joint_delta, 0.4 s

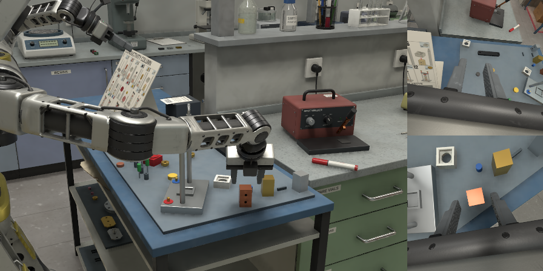R joints 81 50 -88 60 -65 65 -61, 589 -303 93, 23 48 -85, 90 -44 0, 53. L joints 140 72 -113 130 -105 63 54, 460 242 355, 81 -15 -57, -18 -98 0, 30. Torso joints 433. Base. Camera 19 -1230 607, 41 85 -34, 90 -43 0

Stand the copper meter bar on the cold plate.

R467476501476500472484500 B500500500
